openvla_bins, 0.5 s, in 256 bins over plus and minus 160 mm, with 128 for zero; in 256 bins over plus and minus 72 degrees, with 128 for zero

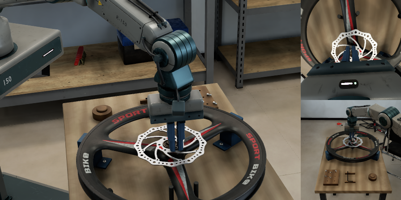R 56 97 1096, 4 86 50, -99 10 -9, 6. Camera 745, -5 -86 -50

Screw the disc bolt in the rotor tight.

129 128 128 124 60 89 49
